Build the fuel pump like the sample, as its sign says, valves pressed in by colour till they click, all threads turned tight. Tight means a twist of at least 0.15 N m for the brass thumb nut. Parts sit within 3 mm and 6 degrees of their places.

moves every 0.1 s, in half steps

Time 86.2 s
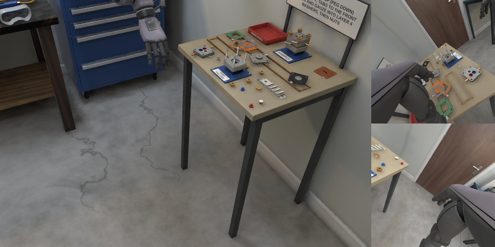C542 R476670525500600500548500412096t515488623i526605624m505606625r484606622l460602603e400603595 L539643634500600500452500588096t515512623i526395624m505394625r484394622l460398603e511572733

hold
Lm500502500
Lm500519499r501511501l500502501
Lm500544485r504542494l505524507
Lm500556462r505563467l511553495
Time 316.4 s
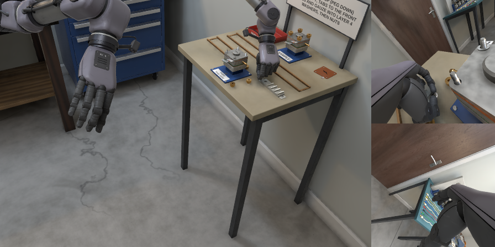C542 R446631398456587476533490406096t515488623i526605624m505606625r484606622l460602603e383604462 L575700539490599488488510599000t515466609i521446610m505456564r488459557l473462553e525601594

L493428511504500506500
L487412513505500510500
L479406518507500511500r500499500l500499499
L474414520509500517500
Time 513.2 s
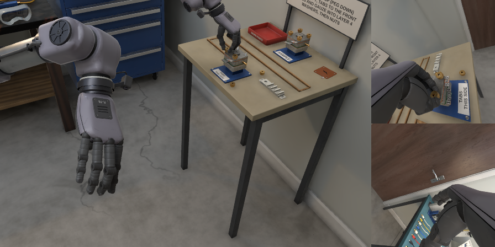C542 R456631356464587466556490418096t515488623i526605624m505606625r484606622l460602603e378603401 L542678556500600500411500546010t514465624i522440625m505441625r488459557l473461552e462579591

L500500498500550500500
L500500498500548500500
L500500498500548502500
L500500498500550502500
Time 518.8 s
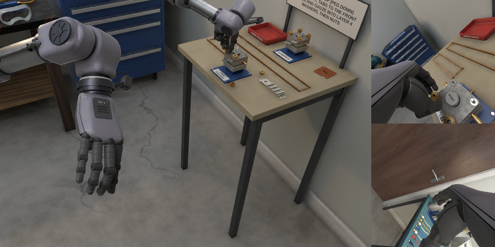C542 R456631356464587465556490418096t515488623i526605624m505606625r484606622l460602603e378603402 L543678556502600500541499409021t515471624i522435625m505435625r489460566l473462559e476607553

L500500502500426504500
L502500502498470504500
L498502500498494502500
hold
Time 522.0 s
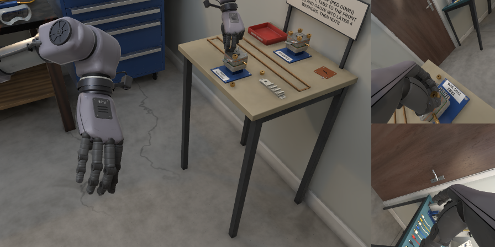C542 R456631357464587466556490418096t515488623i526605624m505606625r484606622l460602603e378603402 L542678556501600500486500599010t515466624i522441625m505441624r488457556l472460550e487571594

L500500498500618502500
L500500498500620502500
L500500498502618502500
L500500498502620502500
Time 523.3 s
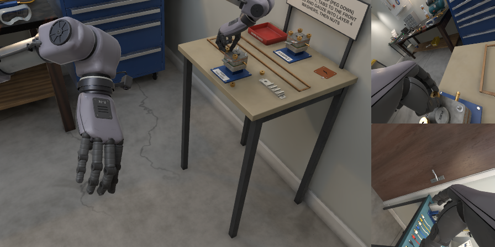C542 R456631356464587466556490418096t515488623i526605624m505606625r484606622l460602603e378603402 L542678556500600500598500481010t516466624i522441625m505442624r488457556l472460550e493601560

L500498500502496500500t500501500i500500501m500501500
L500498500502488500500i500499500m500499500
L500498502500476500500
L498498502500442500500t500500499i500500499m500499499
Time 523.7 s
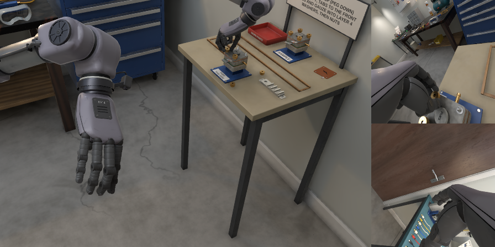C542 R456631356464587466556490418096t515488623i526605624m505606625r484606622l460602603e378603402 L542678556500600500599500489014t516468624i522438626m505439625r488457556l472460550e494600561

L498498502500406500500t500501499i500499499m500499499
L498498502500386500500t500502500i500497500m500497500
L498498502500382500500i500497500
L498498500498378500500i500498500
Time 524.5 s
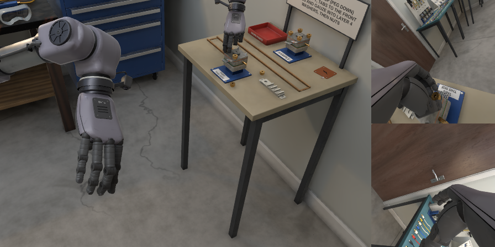C542 R456631356464587466556490418096t515488623i526605624m505606625r484606622l460602603e378603401 L542677556499600501507499600020t516471624i522435625m505437625r489460561l473461554e489574591

L498502500500402498500t499500500r500500504
L498502500500414498500m500499500l500501504
L498500498500434498500m500499501r500500502
L500500498500446498500
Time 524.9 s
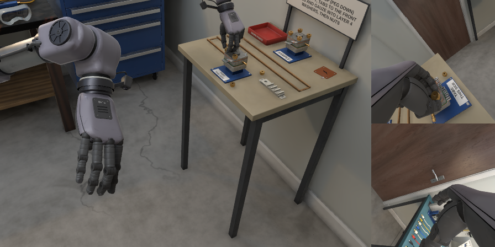C542 R456631356464587466556490418096t515488623i526605624m505606625r484606622l460602603e378603401 L542678556499600501452499588020t515471624i522435625m505436625r489460565l473462559e481568597

L500500498498452498500
L500500498500452498500
L500500500500450498500m500499500
L500502498500448498500
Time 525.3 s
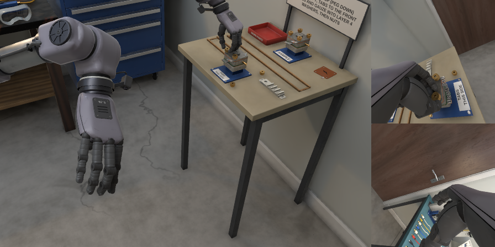C542 R456631356464587466556490418096t515488623i526605624m505606625r484606622l460602603e378603402 L542677556499600500422499562020t515471624i522435625m505436625r489460566l473462559e468574594

L498502498500448498500
L500500498502448498500
L500502500502444498500
L502502498500424498500
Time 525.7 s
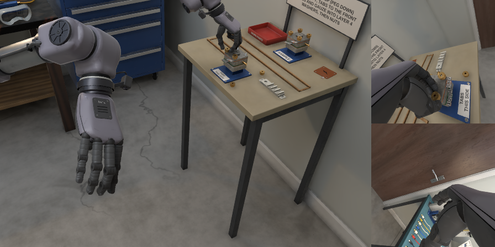C542 R456631356464587466556490418096t515488623i526605624m505606625r484606622l460602603e378603402 L542677556500600500404499528021t515471624i522435625m505435625r489460566l473462559e459581589

L502502498500402500500
L502500498500388500500
L504498500500382498500
L502500500502380498500
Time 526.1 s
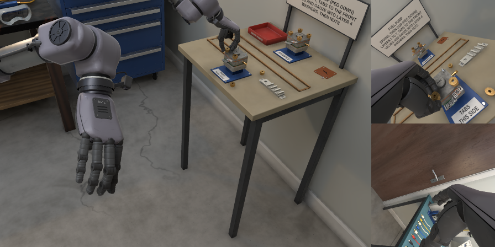C542 R456631356464587465556490418096t515488623i526605624m505606625r484606622l460602603e378603402 L542677556500600499412500453021t515471624i522435625m505435625r489460566l473462559e453593575

L502500500502380500500
L502502498500380502500
L502500500500380502500
L500500500500382502500
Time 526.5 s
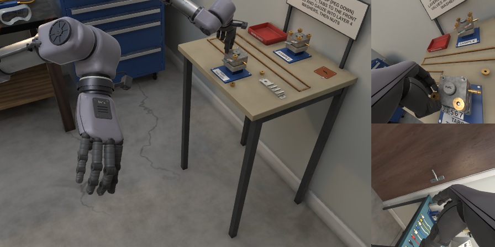C542 R456631356464587465556490418096t515488623i526605624m505606625r484606622l460602603e378603402 L543678556501600499468500405021t515471624i522435625m505435625r489460566l473462559e463605558

L500502500500384502500
L500502502500382504500
L500500502500388504500
L502498502500424504500
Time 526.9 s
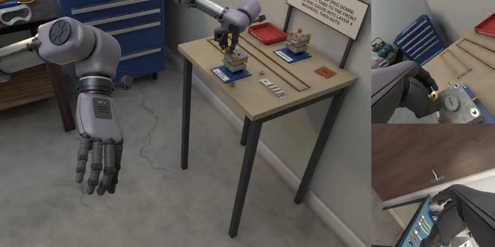C542 R456631356464587465556490418096t515488623i526605624m505606625r484606622l460602603e378603402 L542678556501600500558500419021t515471624i522435625m505435625r489460566l473462559e481607553

L500500500498468502500
L498502498498494502500
hold
hold
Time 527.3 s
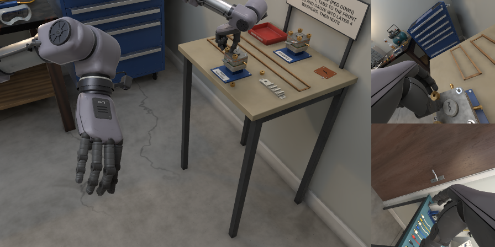C542 R456631356464587466556490418096t515488623i526605624m505606625r484606622l460602603e378603402 L543678556500600500569500428021t515471624i522435625m505435625r489460566l473462559e484606553

L498500500500508500500t500499500i500501500m500501500
L498500498500522500500t500496500i500504500m500505500
L498502496500560500500i500505500
L500502498500596500500t500496500i500505500m500505500
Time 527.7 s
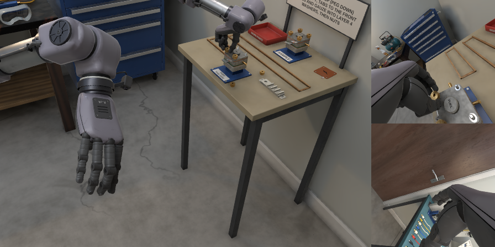C542 R456631356464587466556490418096t515488623i526605624m505606625r484606622l460602603e378603402 L542678556500600500553500415015t515468624i522438625m505438626r489460566l473462559e480607552

L498502498500614500500t500496500i500499500m500500499
L500500498500618500500t501490497i500505498m500505498r500500499l500500499
L500500498500618498500t502479492i499511496m500510495r500500497l500500497
L500500500500622498500t503471487i499517494m500516493
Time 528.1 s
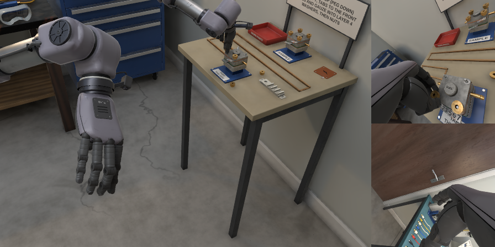C542 R456631356464587466556490418096t515488623i526605624m505606625r484606622l460602603e378603402 L542678555499600500473500404012t515466624i522439625m505439625r489460565l473462558e462605558

L500500500500622498500t503473488r500500497
L500500500498620498500t503473488r500500497l500500498
L500498500498620500500l500500498
L500498500498618500500t503472487r500500497l500500498
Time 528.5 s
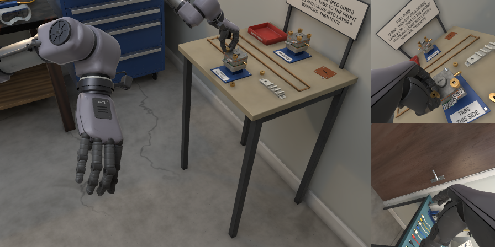C542 R456631356464587466556490418096t515488623i526605624m505606625r484606622l460602603e378603401 L542678555499600501409500459010t515465624i522440625m505440625r489460561l473462555e453593575

L500500498498606500500r500499497l500499498
L500498498496596500500
L500498498496584500500r500499497l500499498
L502498500498566498500
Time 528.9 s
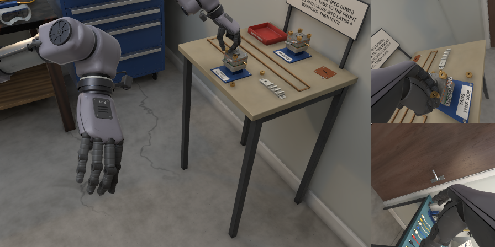C542 R456631357464587466556490418096t515488623i526605624m505606625r484606622l460602603e378603401 L542678556499600501402499521010t514465624i522440625m505440625r488459558l473461553e459582588

L502498500500556498500
L502500498500552500500t506472488r500499499l500499498
L502500498500550502500
L502500498500550502500
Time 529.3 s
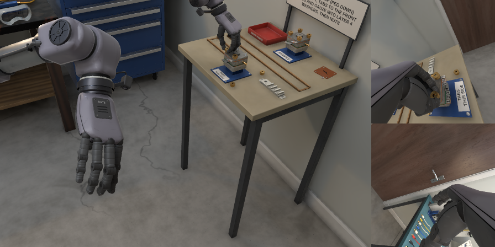C542 R456631356464587466556490418096t515488623i526605624m505606625r484606622l460602603e378603402 L542678556500600500422500562010t514466624i522441625m505440625r488458556l472460551e467576593

L500500498500550502500
L500500498500550502500
L500500498500550502500
L500498498500552502500
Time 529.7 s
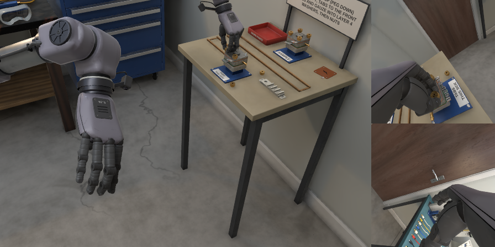C542 R456631356464587466556490418096t515488623i526605624m505606625r484606622l460602603e378603402 L542678556500600501448500585010t515466624i522441625m505441625r488458556l472460551e480569596

L500500498500574502500
L500500498498600502500
L500498498498616502500
L500500498500622502500
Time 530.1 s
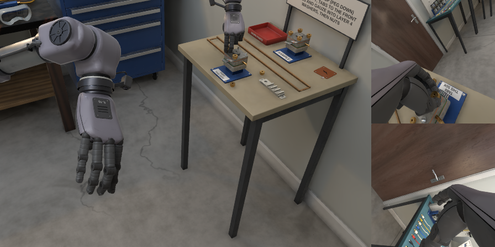C542 R456631356464587465556490418096t515488623i526605624m505606625r484606622l460602603e378604402 L542678556501600500511500599010t515466624i522441625m505441625r488458556l472460551e489575591

L500500498500620502500
L500500498502620504500
L500500498502620502500
L500500498502620502500t503471487m500513494
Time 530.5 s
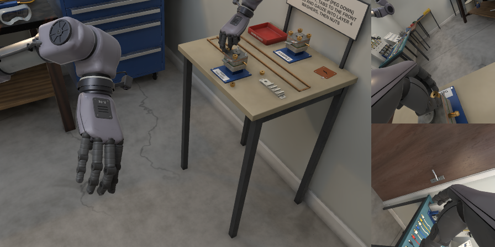C542 R456631356464587465556490418096t515488623i526605624m505606625r484606622l460602603e378604402 L542678556501600499583499556010t516466624i522440625m505441625r488458556l472460551e495590575

L500500498504618502500
L500500496504616502500
L500498496504582502500
L498498498504536502500
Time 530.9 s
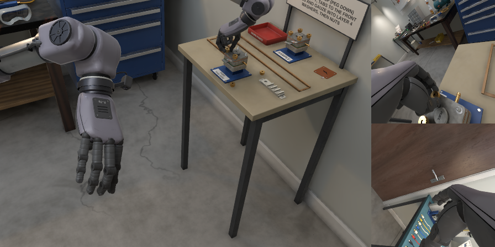C542 R456631356464587465556490418096t515488623i526605624m505606625r484606622l460602603e378604402 L542678556500600499599499484010t516466624i522440625m505441625r488458556l472460551e494600561

hold
L498498498
Lt501475490i499512496m500511495
L498498500t500489496i500505498m500505498
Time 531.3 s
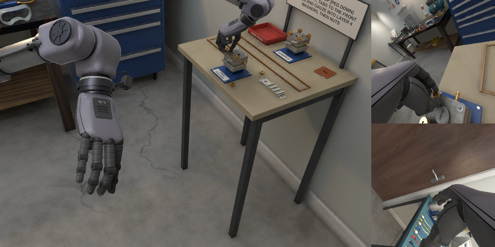C542 R456631356464587466556490418096t515488623i526605624m505606625r484606622l460602603e378603402 L542678556500600500598500480010t516466624i522440625m505441625r488458556l472460551e493601560

L500498502500496502500t500501500i500500499m500499500
L500498502500490502500i500499500
L500498500502482500500
L498498502502450500500t501500499i500499500m500500499
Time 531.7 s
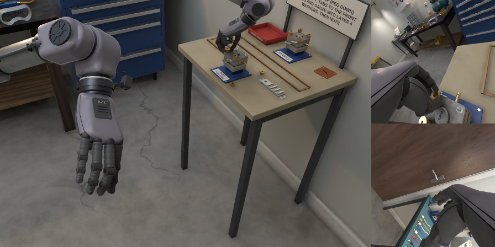C542 R456631356464587466556490418096t515488623i526605624m505606625r484606622l460602603e378603402 L542678556500600500599500487015t515468624i522438625m505439626r488458556l472460551e494600561

L498498502500410500500t500502500i500498500m500499500
L498498504500388500500t500502500i500497500m500497500
L498498502500380500500t500502500
L498498500498380500500i500500499
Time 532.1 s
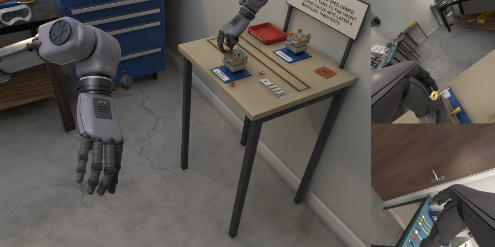C542 R456631356464587466556490418096t515488623i526605624m505606625r484606622l460602603e378603401 L542678556500600501583499556019t515470624i522435625m505437625r488458556l472460551e495590574

L498498500498380500500i500501500m500499500r500501504l500501503
L498498500498382500500m500499500r500501505l501502505
L498498498498382500500r500501505l501502506
L500498500498390498500r500501505l500501505
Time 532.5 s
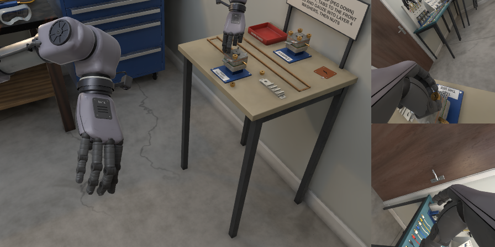C542 R456631356464587466556490418096t515488623i526605624m505606625r484606622l460602603e378603401 L542678556499600501512499599020t515471624i522436625m505436625r488459561l473462555e490575590

L498500500500398498500t500500501r500501505l500500504
L498502500500412498500r500501504
L498502498500428498500i500499500
L500500498500446498500
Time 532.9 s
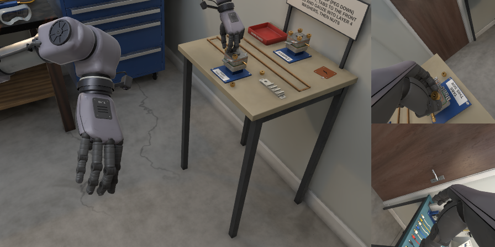C542 R456631356464587466556490418096t515488623i526605624m505606625r484606622l460602603e378603401 L542678556499600501454499589020t515471625i522436625m505436625r489460565l473462559e482568596

L500500498498450498500
L502500498500450498500
L500500498500450498500
L500500498500450498500m500499501
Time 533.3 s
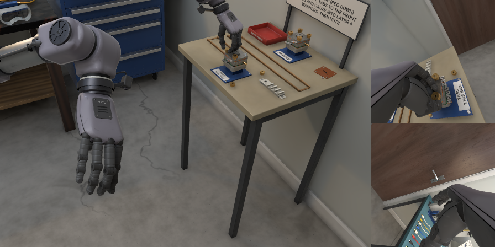C542 R456631356464587466556490418096t515488623i526605624m505606625r484606622l460602603e378603402 L542677556499600500422499563020t515471625i522435625m505436625r489460566l473462559e469574594

L500502500500450498500
L500502498500448498500
L500502498500444498500
L502500498500428500500
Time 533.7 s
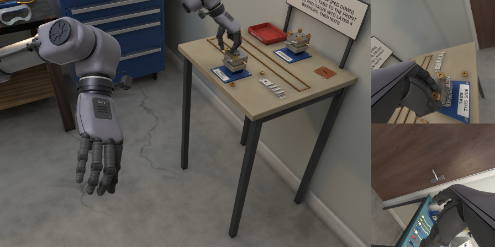C542 R456631356464587466556490418096t515488623i526605624m505606625r484606622l460602603e378603402 L542678556500600500405500530021t515471625i522435625m505436626r489460566l473462559e459581589

L502500498500406500500
L504500498502390498500
L504500498502382498500
L502500500500380500500
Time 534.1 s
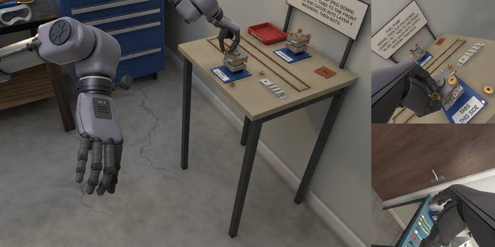C542 R456631356464587465556490418096t515488623i526605624m505606625r484606622l460602603e378603402 L542678556500600500406500467020t515471625i522436625m505436626r489460566l473462559e453593576

L502500500500380500500
L502500500502384502500
L502502498502382502500
L500502500500382502500
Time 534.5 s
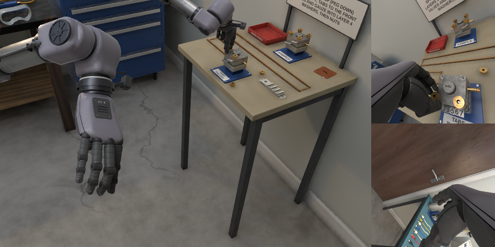C542 R456631356464587465556490418096t515488623i526605624m505606625r484606622l460602603e378603402 L543678556501600500475500403021t515471625i522435625m505436626r489460566l473462559e462605558

L500500502500382502500
L502500502500382502500
L502500502500384504500
L500500502500414504500
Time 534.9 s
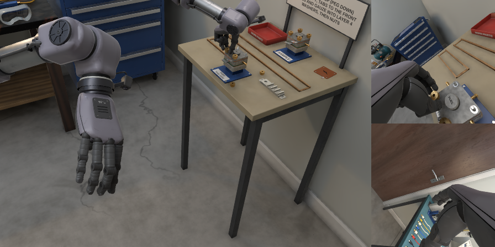C542 R456631356464587465556490418096t515488623i526605624m505606625r484606622l460602603e378603402 L542678556501600500555499417021t515471625i522435625m505436626r489460566l473462559e480607553

L500498502500460504500
hold
hold
L500500498498508500500t500498500i500501500m500502500
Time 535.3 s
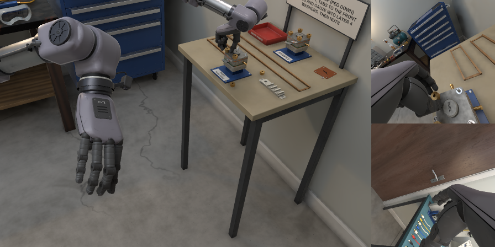C542 R456631356464587466556490418096t515488623i526605624m505606625r484606622l460602603e378603402 L542678556500600501569501428021t515471625i522435625m505436626r489460566l473462559e484606553

L500500496498522500500t500495500i500504500m500505500
L498502496500560500500t500494500i500505500m500506500
L498502498500596500500t500494500i500505500m500506500
L498502498500614500500t500498499i500501500m500502499
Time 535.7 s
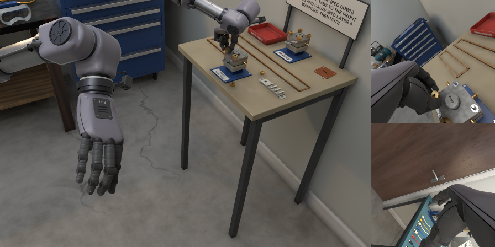C542 R456631356464587466556490418096t515488623i526605624m505606625r484606622l460602603e378603402 L542678556500600500536500407014t516467625i522438626m505439627r489460566l473462559e476608552

L500502498500620498500t500487496i500506498m500507497r500500499l500500499
L500502498500620498500t502475490i499511496m500511494r500500497l500500497
L500500500500620498500t503469486i499516494m500516492
L500500500500622500500i499515494r500500497
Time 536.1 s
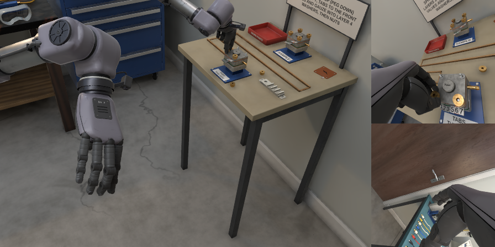C542 R456631356464587466556490418096t515488623i526605624m505606625r484606622l460602603e378603401 L542678555500600500452500412011t515465624i522440625m505440626r489460563l473462557e458603562

L500500500498620500500t503470486i499515494m500516492r500500497l500500498
L500500500498620498500l500500498
L500500500498618498500r500500497l500500498
L500500498498606500500r500499497l500499498
